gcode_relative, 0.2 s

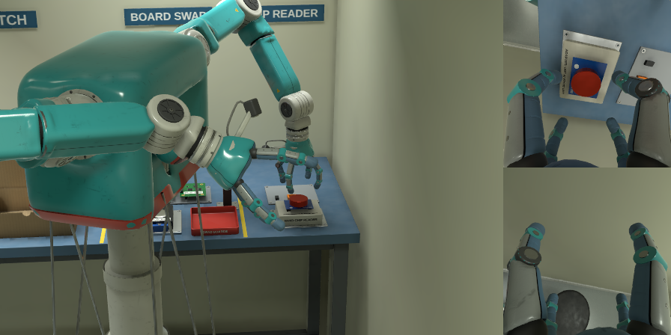R 425 -330 475, 84 22 -50, 6 -94 -32, 126, tips 0 -73 123, 72 0 123, 0 72 123, -72 0 123. L 247 537 108, 5 3 -100, -97 23 -4, 84, tips 0 49 123, 49 0 123, 0 -49 123, -49 0 123. Base. Camera 704 -1465 993, -26 89 -38, 96 28 -1

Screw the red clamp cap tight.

T2 G91 G1 X3.5 Y3.5 Z15.5 A2.4 B-4.2 C5.1 S84.4
